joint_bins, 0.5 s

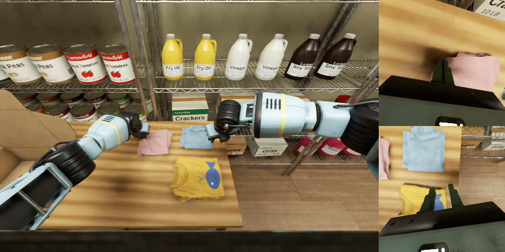R joints 97 28 -104 96 -114 69 60, 525 -120 956, 35 0 -94, 24 -97 9, 32. L joints 71 15 -65 31 59 -52 14, 673 261 817, 38 -5 -93, -3 -100 4, 2. Torso joints 510. Base. Head 0 44. Camera 105 0 1439, 72 0 -69, 0 -100 0

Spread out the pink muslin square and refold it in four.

128 128 128 128 128 128 128 75 128 136 125 147 123 121 134 12 128 128 128 128 128 128
